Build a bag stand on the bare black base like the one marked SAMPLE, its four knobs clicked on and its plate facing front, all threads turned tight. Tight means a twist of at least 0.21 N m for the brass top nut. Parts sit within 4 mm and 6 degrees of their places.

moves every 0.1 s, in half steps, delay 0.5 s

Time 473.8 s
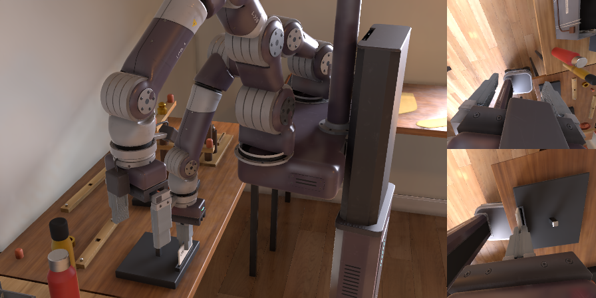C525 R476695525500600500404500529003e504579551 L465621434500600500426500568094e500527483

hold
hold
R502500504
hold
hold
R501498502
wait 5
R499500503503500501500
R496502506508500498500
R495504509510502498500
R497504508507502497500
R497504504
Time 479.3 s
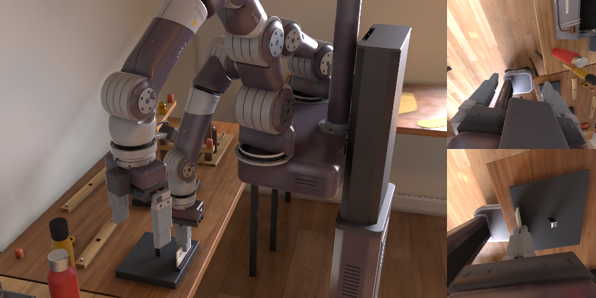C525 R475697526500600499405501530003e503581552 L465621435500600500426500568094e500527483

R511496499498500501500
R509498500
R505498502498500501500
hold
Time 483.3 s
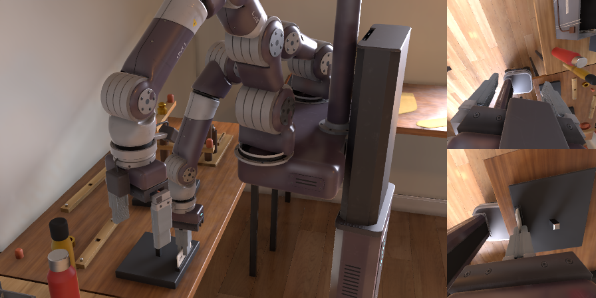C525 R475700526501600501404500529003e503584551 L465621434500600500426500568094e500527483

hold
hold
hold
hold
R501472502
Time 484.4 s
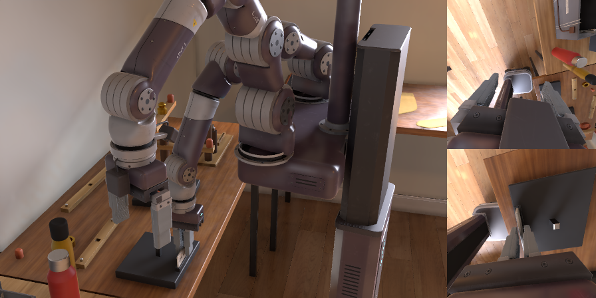C525 R475698526501600501404500529014e503582552 L465621434500600500426500568094e500527483

R501498502500500500530e517524516 Le500500496
R510484526500502500500e520498528
R528462564500504500500e522452543 Le498502496
R542458598500506500500
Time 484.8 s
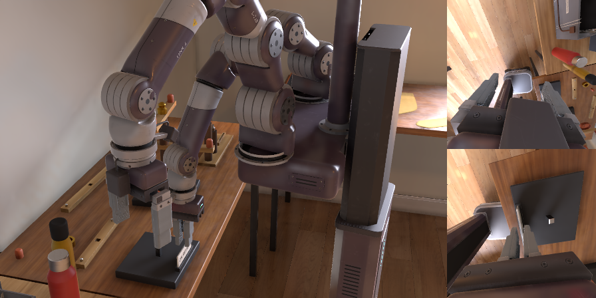C525 R475693526500600501404500529014e506580554 L466621434500600500426500568094e500527483

R552472619500506500500
R556484628500508500500
R557488630502508499500
R556488628501508497500
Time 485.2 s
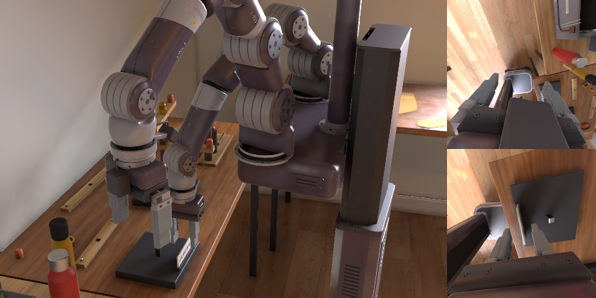C525 R475692528500600501404500530044e510582558 L465621434500600500426500568094e500527483

R557488630501508497500
R557488630502508499500
R558490632504508498500
R558490632504506498500
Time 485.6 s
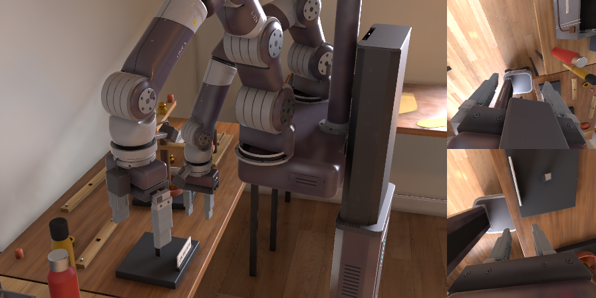C525 R485686550499600500406499534044e515568571 L466621435500600500426500568094e500527483

R555488631502506499500
R543490633502500499500
R521492634502490499500
R487496632503474501500
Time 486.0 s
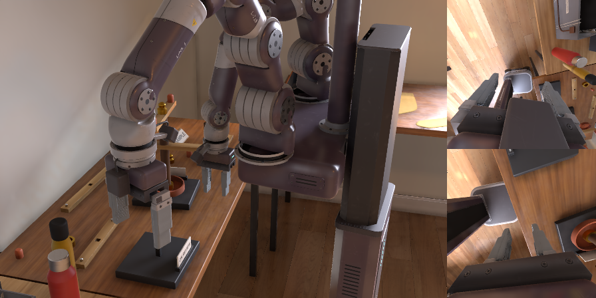C525 R496683576500600499408500539044e519560586 L465621434500600500426500568094e499527482

R454498628504462500500
R434502622504456498500
R424504620504454498500e463526568
R417506614503450501500e458530562
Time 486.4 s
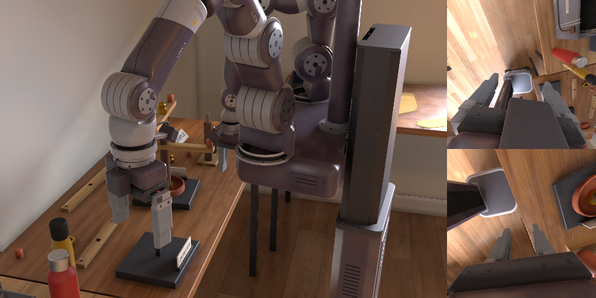C525 R506681603500600499409500542044e522556603 L466621434500600500426500568094e499527482

R411510606503446501500
R403514599503442501500
R396516593503440501500
R402522588503456501500
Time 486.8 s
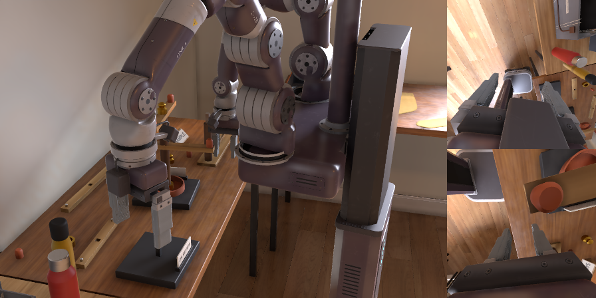C525 R499681628500600499402500520044e519558619 L466621434500600500426500568094e499527482

R414528585
R444532582503520501500
R482534575501560502500
R513538574502572504500
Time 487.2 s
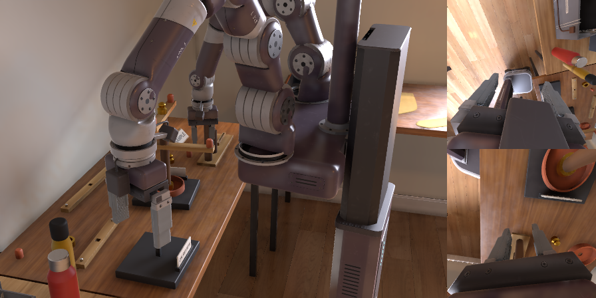C525 R480684649500600499402500482044e510566631 L465621435500600500426500568094e499527482

R527544580502562504500
R529546570501542502500
R523542553501522502500
R514526531503508501500
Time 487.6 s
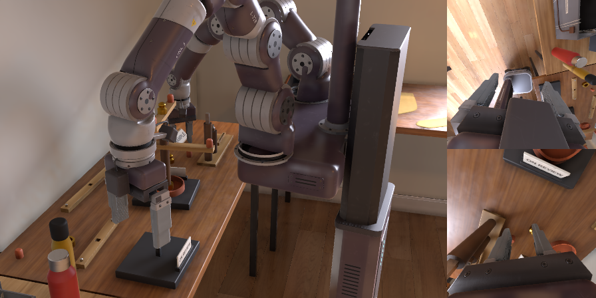C525 R463689667501600500405501469044e502581640 L465621435500600500426500568094e499527482

R508510512
hold
hold
hold
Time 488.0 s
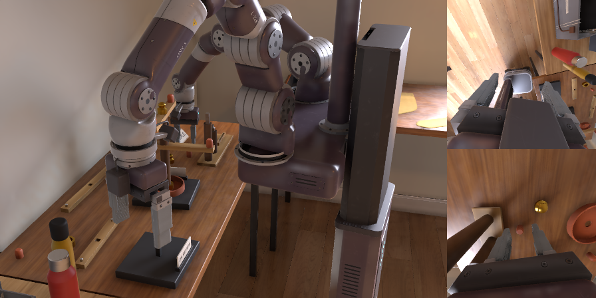C525 R466698681500600499401500511044e504593649 L466621435500600500426500568094e499527482

hold
hold
hold
R502512499
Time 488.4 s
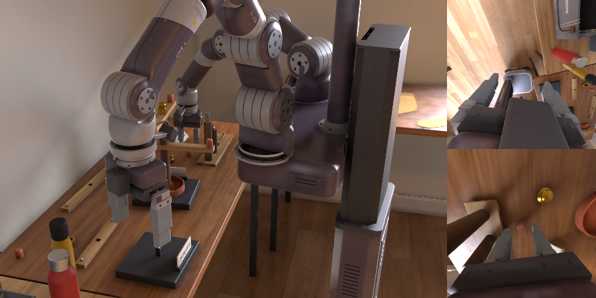C525 R468702685500600500401500514044e505596651 L465621435500600500426500568094e499527482

R501526497
R501534497
R502532499
R502524499500500500500
R500514500
R502508499
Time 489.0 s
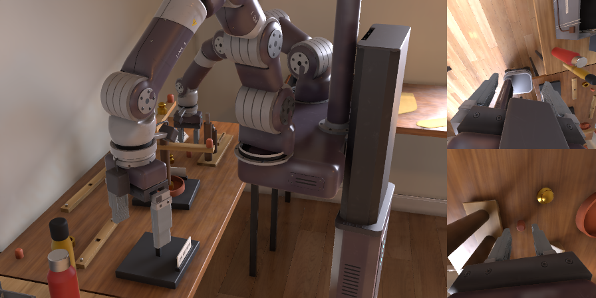C525 R468703685500600500401500514044e505597651 L465621435500600500426500568094e499527482

hold
hold
hold
R501498502500500500460
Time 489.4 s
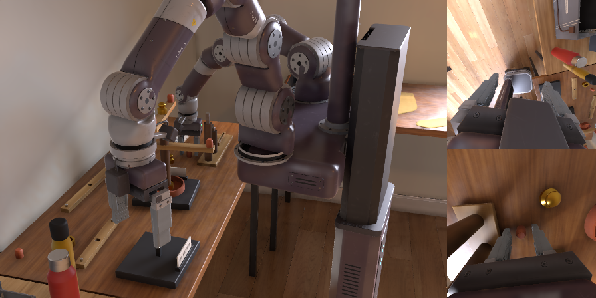C525 R468709685500600500401500514044e505603651 L465621435500600500426500568094e499527482

R501500502500500500460
R502500499500500500467
hold
hold
hold
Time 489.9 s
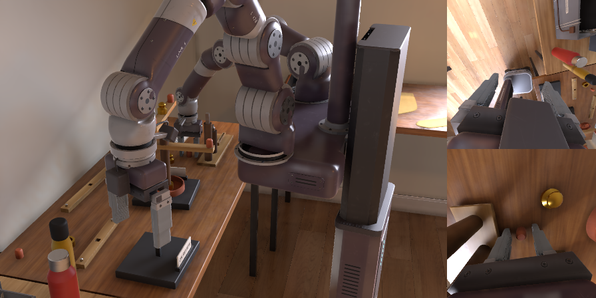C525 R468710685500600500401500514044e505604651 L465621435500600500426500568094e499527482

R502468499
R505432496
R509396487
R516380473
R521372461
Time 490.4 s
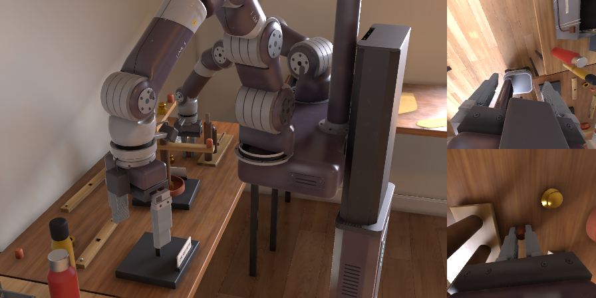C525 R468710685500600500401500514019e505605651 L465621435500600500426500568094e499527482

R529378449497502499500
R534384435
R538392425
R543402418
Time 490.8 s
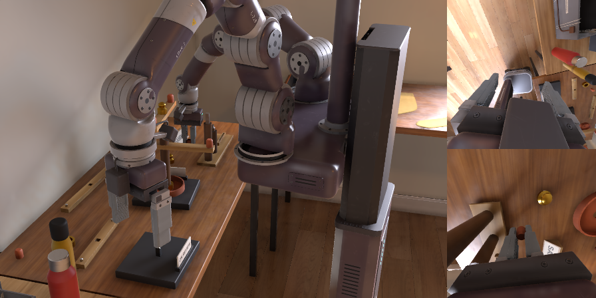C525 R469695683500600501401499514019e505592650 L465621435500600500426500568094e499527482

R547408412
R550412408
R550418408
R549426411
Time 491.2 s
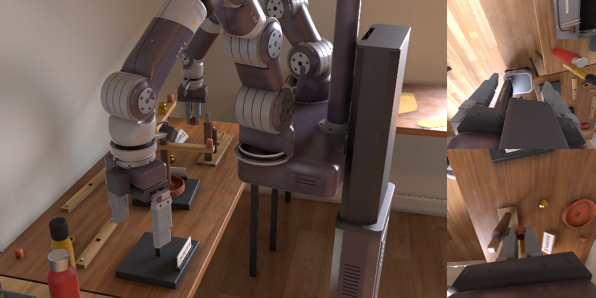C525 R474671672499600501401499515019e511566642 L465621435500600500426500568094e499527482

R544436420
R535456437e540456459 Le500500500
R524478458497502499500e520470477
R514494478e508486489
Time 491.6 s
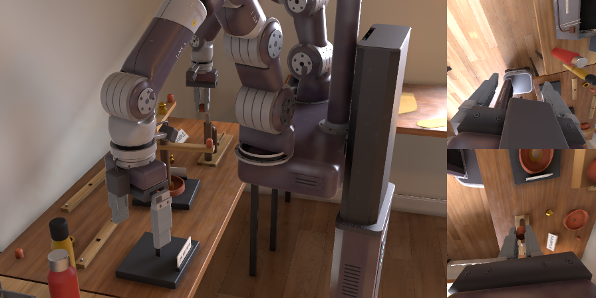C525 R483653654499600501401499515019e522547628 L465621435500600500426500568094e499527482

Re503496496
R502500499
hold
hold
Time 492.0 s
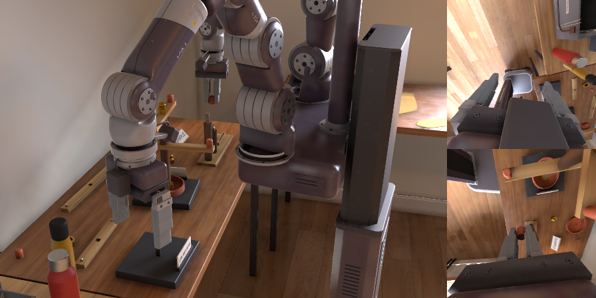C525 R491641639499600501401499515019e533535616 L466621434500600500426500568094e499527482

B505496502
B514490505
B526483508
R496504511499500498500 B535477511
B543472514
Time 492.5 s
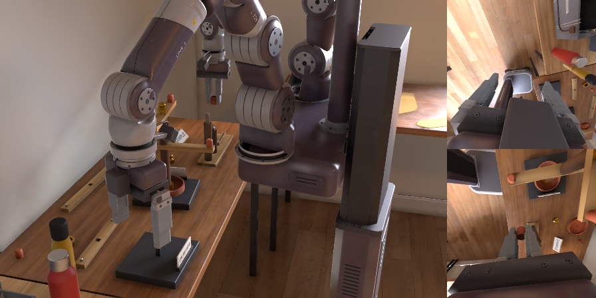C525 R492641637500600500401500516019e534533614 L465621435500600500426500568094e499527482

B550467517
B555465518
B557463519
B555464518
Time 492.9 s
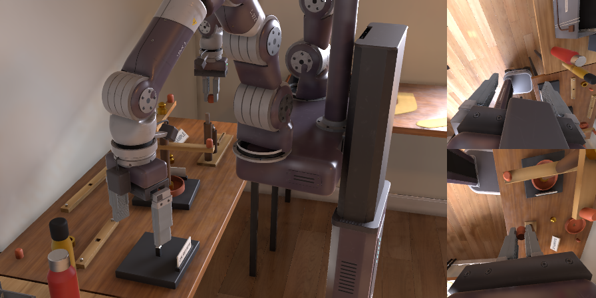C525 R488640640499600500401499515019e530533620 L465621438500600501425499567094e497527487

B553465518
B549468516
B542472514
B534477511
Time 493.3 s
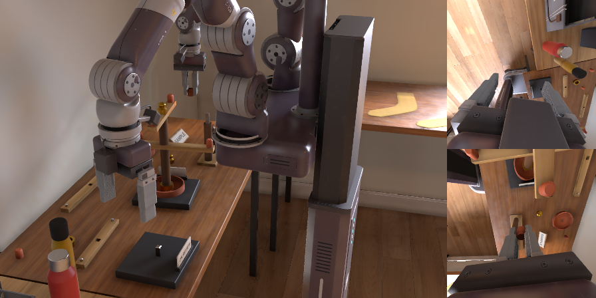C525 R470641658500600500401500510019e514533638 L456621454500600500423500563094e486527504

B525484508
B514491505
hold
hold
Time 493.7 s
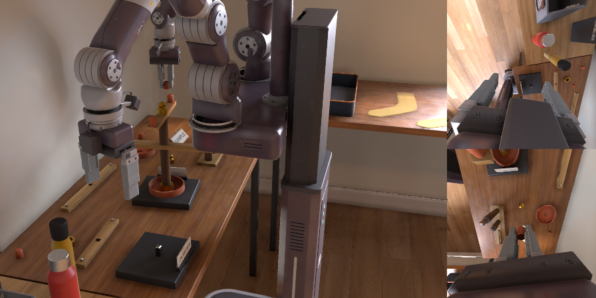C525 R450641676500600500400500505019e494533658 L445621472500600500419500559094e474527523

hold
hold
hold
hold
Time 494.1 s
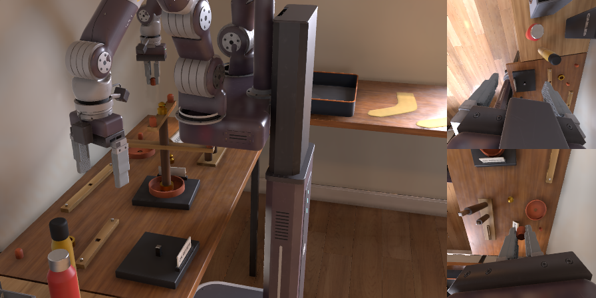C525 R439641685500600500400500502019e485533667 L440621481500600500418500557094e468527532

hold
hold
R485522492e472510505
R465550484e440524508 Le499500498
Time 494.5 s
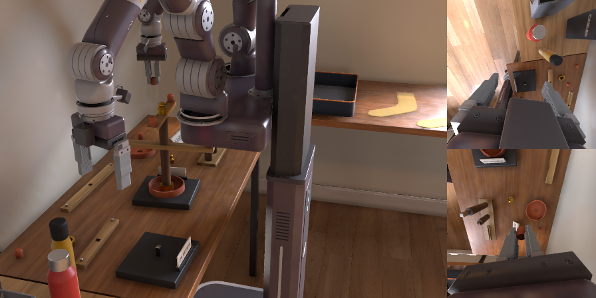C525 R440641683500600500400500502019e484533667 L441621479500600500418500557094e468527532

R445578478
R433592473
R429598468
R430600465
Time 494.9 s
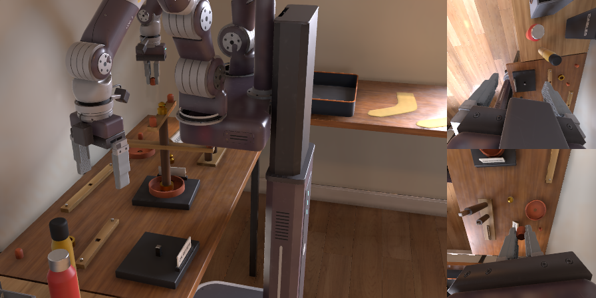C525 R439641684500600500400500502019e484533667 L440621480500600500418500557094e468527532

R430598465
R431598467
R431600467
R432600469
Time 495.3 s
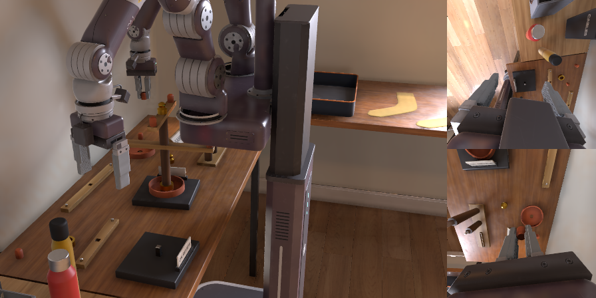C525 R430655679502600500400502503019e469542669 L440621480500600500418500557094e468527532

R439594471499502504500
R448584474
R465566484
R478546490
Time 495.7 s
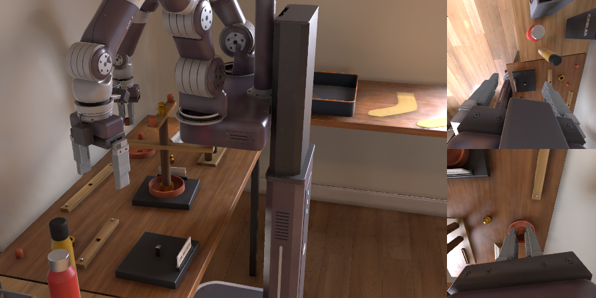C525 R415676672502600501400502503019e452560666 L440621480500600500418500557094e468527532

R490522495
R497508499
hold
hold
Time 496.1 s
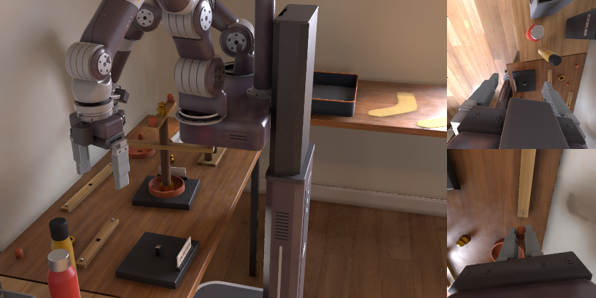C525 R403696666501600500400501504019e441581663 L440621480500600500418500557094e468527532

hold
hold
hold
R504498499
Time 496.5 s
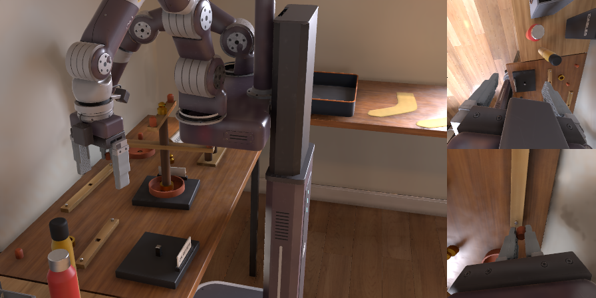C525 R400702665500600500400500503019e440588662 L440621480500600500418500557094e468527532

R507500496
R508502493
R508502491502500499500
R507502489
R508502491
R508504491
R506504494
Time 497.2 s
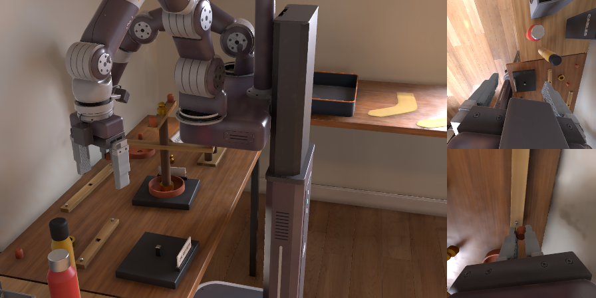C525 R400702664500600500400500504019e440587662 L440621480500600500418500557094e468527532

R503504497
R503506501
R503508501
R503510501
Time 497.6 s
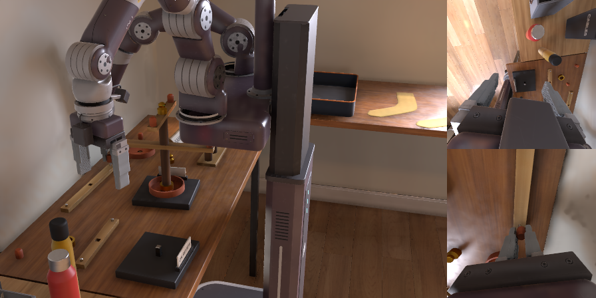C525 R401703662500600501400500503019e440588660 L440621480500600500418500557094e468527532

R501510502
R501510502
R503510501
R504514501
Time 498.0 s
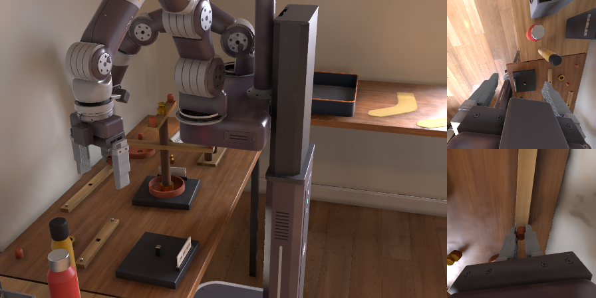C525 R402704661501600501400500503019e440589660 L440621480500600500418500557094e468527532

R504518501
R504522501
R504524501
hold
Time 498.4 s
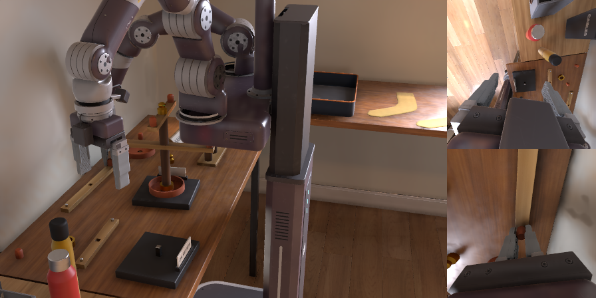C525 R401706661500600501400500503019e439590660 L440621480500600500418500557094e468527532

hold
hold
R503508501
R503500501499500498511
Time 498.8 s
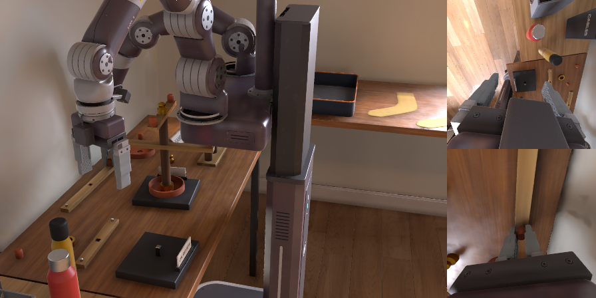C525 R401707661500600501400500504019e439591660 L441621480500600500418500557094e468527532

R503498501
R503496501
hold
hold
hold
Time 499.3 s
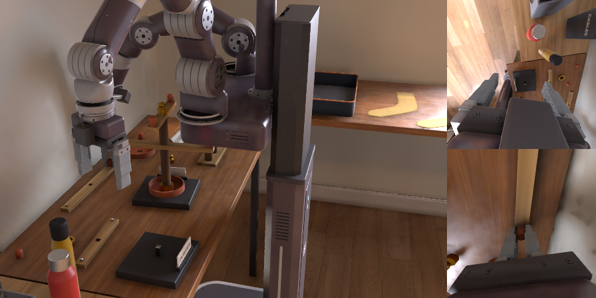C525 R402707661500600501400500504019e439591660 L441621480500600500418500557094e468527532

hold
R501480502
R503456503501498502514
R507426517
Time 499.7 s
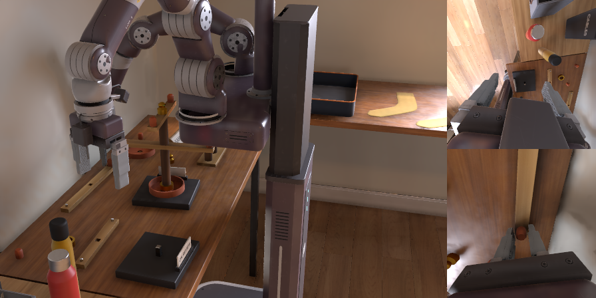C525 R402707661501600501400501504030e439591660 L440621480500600500418500557094e468527532

R512408538500496500500
R518420570499494498500
R526450597499492498500
R530482614499492498500
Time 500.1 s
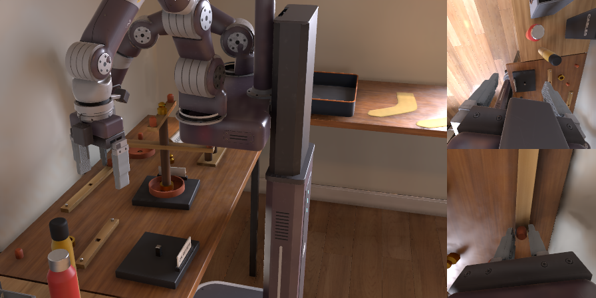C525 R402706661501600501400501504030e439590660 L440621480500600500418500557094e468527532

R531504620500492500500
R531520620500492500500
R531526620500494500500
R531530618500494500500
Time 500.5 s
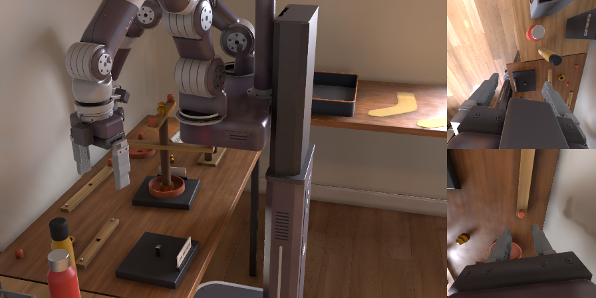C525 R403690669500600501400500501044e443575664 L441621480500600500418500557094e468527532

R530534616502492499500
R529536606502492499500
R525534593502494499500
R520530569
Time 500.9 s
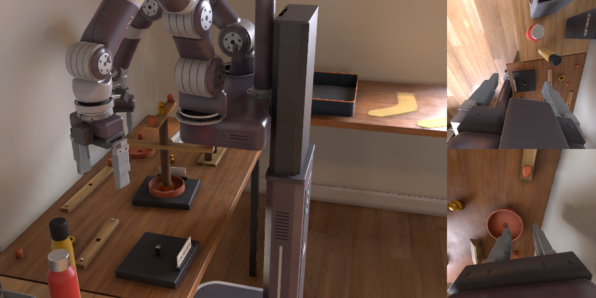C525 R409689692500600500400500495044e447574679 L440621480500600500418500557094e468527532

R514526544503498501500
R507518523
R502506508
hold
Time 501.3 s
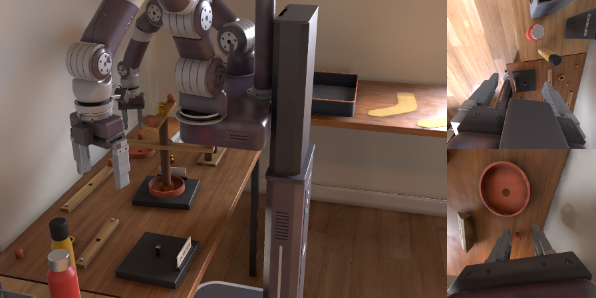C525 R415696715500600499401500490044e450582694 L440621480500600500418500557094e468527531

R502498499500500500500
hold
hold
hold
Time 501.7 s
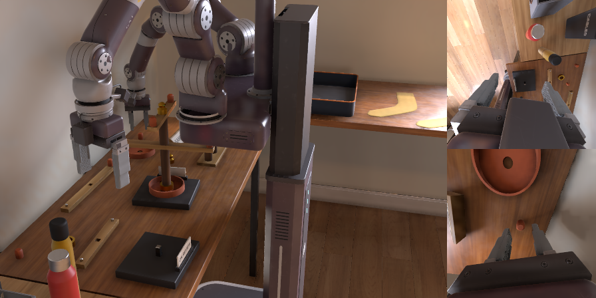C525 R418701725500600500401500488044e452589700 L440621480500600500418500557094e468527532

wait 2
R504512499
R505526496
R505534496
R503530497
R502524499
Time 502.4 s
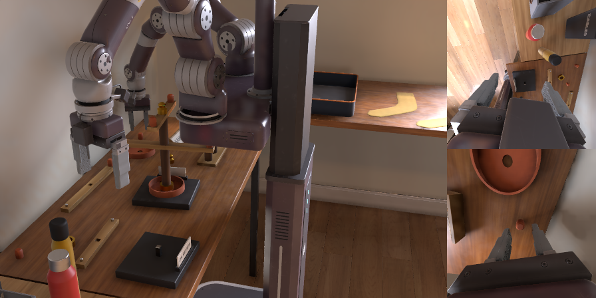C525 R417701725500600500401500488044e452589700 L440621480500600500418500557094e468527532

R502516499
hold
R502502499
hold
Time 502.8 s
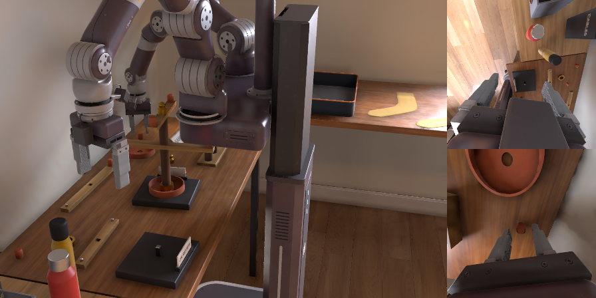C525 R418706725500600500401500488044e452593700 L440621480500600500418500557094e468527532

R503500501500500500460
R503500501500500500460
R502498499500500500460
R502498499
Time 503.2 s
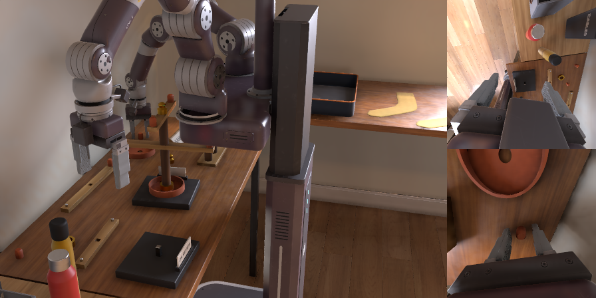C525 R418710724500600500401500488044e451596700 L440621480500600500418500557094e468527532

R502498499500500500460
R503498501500500500481
hold
hold
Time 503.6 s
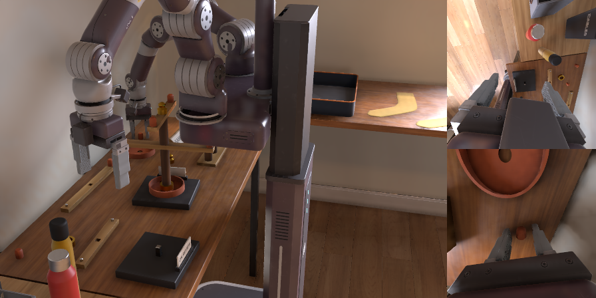C525 R418710724500600500401500488044e451596700 L440621480500600500418500557094e468527532

hold
R502500499
hold
hold
R503472489500506500500
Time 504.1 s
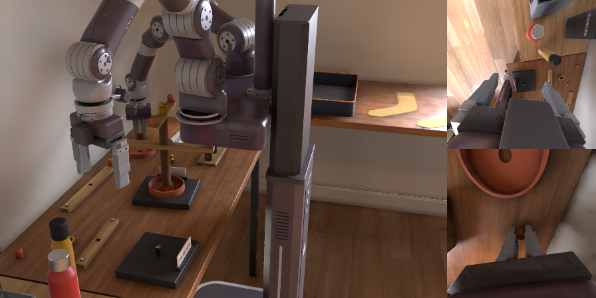C525 R418710724500600500401500488019e451596700 L440621480500600500418500557094e468527532

R503446470500518500500
R501442430500538500500
R502456392498552501500
R496470373498544501500
R490480369498524501500
R485486366
R483490367
